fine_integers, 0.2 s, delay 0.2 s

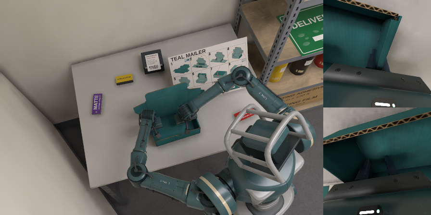R 468 18 820, 18 -11 -98, 35 94 -5, 43. L 528 194 815, 1 -1 -100, 35 94 0, 10. Base. Camera -62 430 2324, 40 -21 -89, -60 -80 -8
46838,1828,82019,5119,28982,-1205,4274,52821,19425,81483,5590,30809,-76,963,0,0,0

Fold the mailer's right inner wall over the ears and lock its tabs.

45929,-1064,82659,5158,29026,-1224,4361,52581,19206,80290,5725,30854,-87,866,1,2,2
